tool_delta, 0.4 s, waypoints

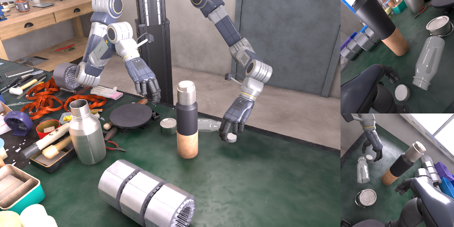R -104 481 857, 0 100 0, 62 0 -78, 73, tips 15 3 124, 24 91 125, 6 91 125, -10 40 66, -22 39 59. L 189 620 801, 0 100 0, 72 0 70, 61, tips 15 -8 125, 24 -84 125, 6 -85 125, -10 -40 66, -22 -39 59. Camera 646, -3 55 84, 100 5 0

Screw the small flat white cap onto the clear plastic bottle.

R500500499500500501501t500500500i500500500m500500500r500500499l500500500 L499499511501500500486t500491500i500507500m500507500l500500501
